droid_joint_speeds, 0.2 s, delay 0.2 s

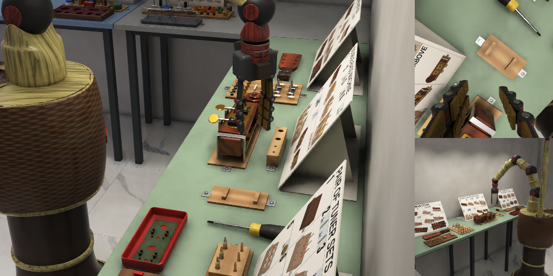R joints 31 21 30 82 1 47 43, 557 -317 182, 1 1 -100, -97 -25 -1, 50. Torso joints 264. Camera 243 -1487 779, 15 87 -47, 98 -17 0

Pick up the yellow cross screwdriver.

[0.33, 0.46, -0.22, -0.52, 0.03, 0.30, -1.40, 0.62, 0.000]
